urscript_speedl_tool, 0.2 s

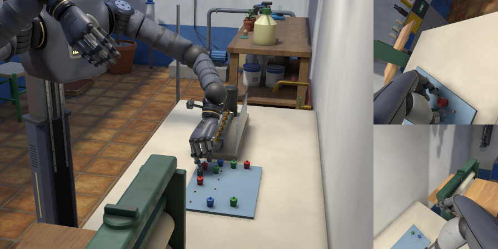R -179 247 1138, 71 67 23, 21 11 -97, 96, tips 15 -12 123, 21 106 124, 4 106 125, -13 107 122, -28 104 102. L 64 657 1361, 21 97 -16, 62 0 78, 19, tips 15 -23 124, 15 -71 125, 6 -43 74, -10 -40 66, -22 -39 60. Base. Camera 696, 0 36 93, 100 -1 0

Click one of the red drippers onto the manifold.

speedl(in_tool([0.000, 0.000, 0.000, 0.00, 0.00, 0.00]), a=5) # right
rq_move(0) # right
set_thumb([0.000, 0.000, 0.000]) # right
set_index([0.000, 0.000, 0.000]) # right
set_middle([0.000, 0.000, 0.000]) # right
set_ring([0.000, 0.000, 0.000]) # right
set_little([0.000, 0.000, 0.000]) # right
speedl(in_tool([0.009, 0.000, 0.029, 0.00, 0.00, 0.00]), a=5) # left
rq_move(203) # left
set_thumb([0.000, 0.000, 0.000]) # left
set_index([0.000, 0.000, 0.000]) # left
set_middle([0.000, 0.000, 0.000]) # left
set_ring([0.000, 0.000, 0.000]) # left
set_little([0.000, 0.000, 0.000]) # left
set_base([0.000, 0.000, 0.00])
